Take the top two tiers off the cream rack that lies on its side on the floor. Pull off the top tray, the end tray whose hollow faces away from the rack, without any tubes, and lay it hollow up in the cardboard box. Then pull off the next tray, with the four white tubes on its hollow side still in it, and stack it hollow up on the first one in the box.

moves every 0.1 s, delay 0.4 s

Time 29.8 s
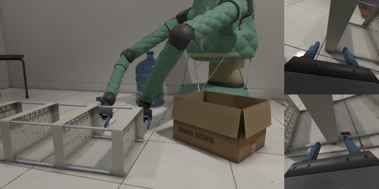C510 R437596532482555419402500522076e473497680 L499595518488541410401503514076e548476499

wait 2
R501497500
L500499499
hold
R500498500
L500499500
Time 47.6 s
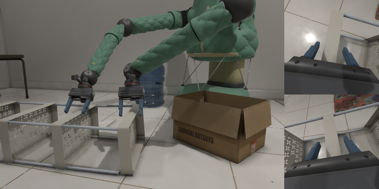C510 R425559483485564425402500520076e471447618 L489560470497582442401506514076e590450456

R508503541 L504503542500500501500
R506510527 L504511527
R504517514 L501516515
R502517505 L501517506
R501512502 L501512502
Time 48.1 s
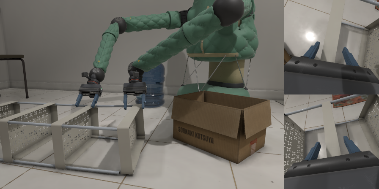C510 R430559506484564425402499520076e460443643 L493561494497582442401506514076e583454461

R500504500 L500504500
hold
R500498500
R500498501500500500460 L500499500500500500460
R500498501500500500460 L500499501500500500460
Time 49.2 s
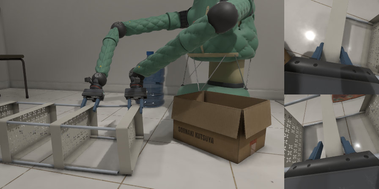C510 R429567510484564425402500520045e460449646 L493568498496582443401506514046e581459463

hold
hold
L499498500
hold
hold
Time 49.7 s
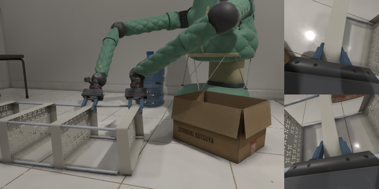C510 R429567510484564425402499520046e460449646 L493568498496582443401506514046e581459463

L500495503499500499500
R503498500 L502492506499500498500
R502498500 L504491508499500497500
R500499500 L505491508
L506492506499501499500
R497499501 L506493504e498496500
R494500501 L507495502500503499500e500497499
L508496501500504499500
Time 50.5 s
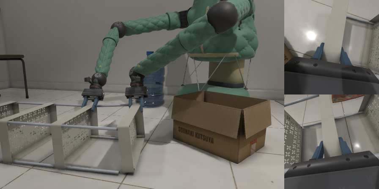C510 R430566510485564425402500519046e460449646 L494566500499582442401508513046e580459463

R493500501 L510497499500505500500
L512497497500505500500
R493500501 L513497495500506500500
L510496495
R502499500 L511497493
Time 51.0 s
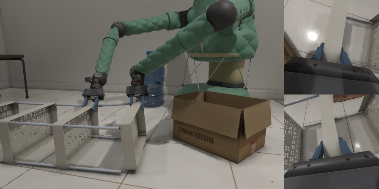C510 R431566510486564425402500519046e460449646 L496565501500581442401509513046e580457463

R503499500 L513498493
R503499500500501500500 L513498493
L511498494499500501500
R501498501 L507499497
L503499499499500501500
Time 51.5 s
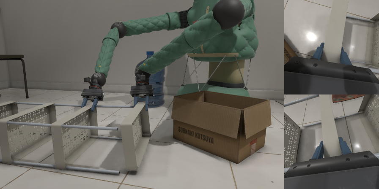C510 R430567510485564425402500519046e460450646 L501565499496582443402509519046e585456459

hold
L500497500
hold
hold
L500498499
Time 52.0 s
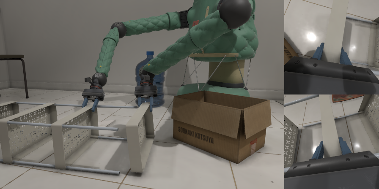C510 R430567510485564425402500520046e460449646 L506565497495582442402508519046e590455457

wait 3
L501499503499500502500
L501501506499501504500
L502505508499501505500
L502507509499500505500
L501507507499500504500
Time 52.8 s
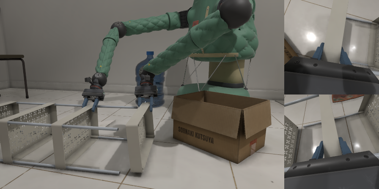C510 R430567510485564425402499520046e460449646 L506565496495581442402508519046e590456457

L501506504
L501505502
L500503501500500501524
hold
hold
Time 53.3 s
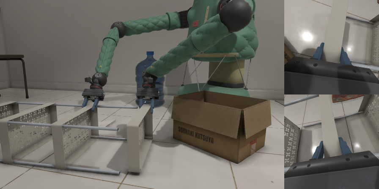C510 R430567510485564425402499520046e460449646 L506569500488580442402500520046e590459458

hold
hold
hold
hold
L499498497501500502500
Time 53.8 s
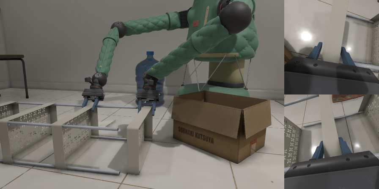C510 R430567510485564425402499520046e460449646 L506570500488580442402499520070e591460458

L498498494503500505500
L496497489506501508500e517498492
L494497485508502511500e524497489
L493496481509501514500
L493497481509501515490
L493496481510502516500
L493496482509502516500
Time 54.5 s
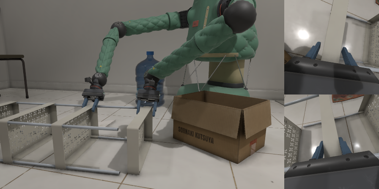C510 R430567510485564425402499520046e460449646 L505570497480582447403490520070e598458454

L495496484508502516500
L496496486507503516500
L498497486507503517500
L498496487507503517500
L499496487507503517500
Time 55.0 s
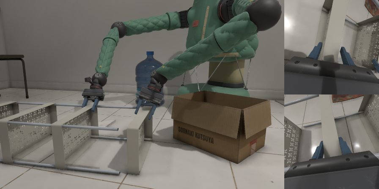C510 R430567510485564425402499520046e460449646 L501569487457581461410461518060e617459448

L499495487507503517500
L499495487506502517500
L499495488506502516500
L500496491505502512500e518515504
L500497494503501508500
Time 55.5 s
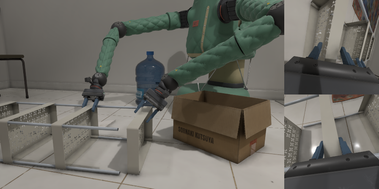C510 R430567510485564425402499520046e460449646 L500568479432568474427433515060e635465447

L500497498501501504500
hold
hold
hold
hold
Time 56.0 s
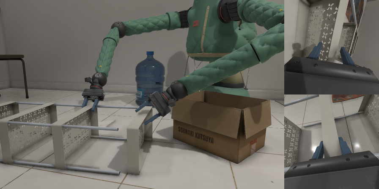C510 R430567510485564425402499520046e460449646 L499566475418554481443418511060e645470448

hold
hold
L500499501
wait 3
L500498499
L500499499500500500460
L500499499500500500460
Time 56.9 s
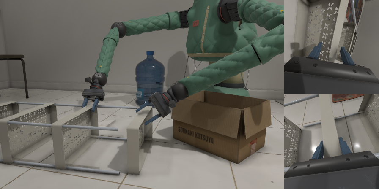C510 R430567510485564425402499520046e460449646 L500567475418554482444418511060e645471448

L500499500500500500460
L500498500500500500460
L503505500500500499473
hold
hold
L499496500
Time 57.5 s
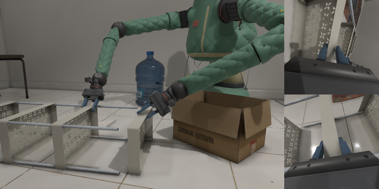C510 R430566510485564425402500520046e460449646 L499565474417553482445417511025e646471448

L500495501
L500494501
L500494500
L501494500
L501494500
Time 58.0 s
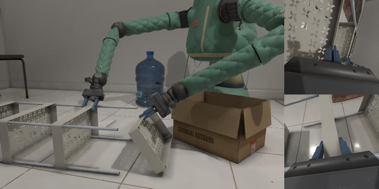C510 R430567510484564425402499520046e460450646 L499567474418554482444418511003e645471448

hold
hold
hold
L500492501
L500484501500499499500
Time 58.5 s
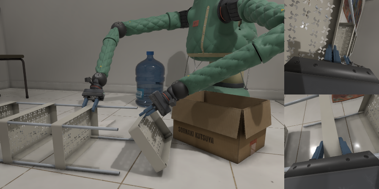C510 R430567510484564425402499520046e460450646 L500565474418554482444418511003e646470447

L501471500500498498500
L501460500500497497500
L501450499500497496500e498467491
L501447499501497496500
L500444499501497496500
L500444500501497496500
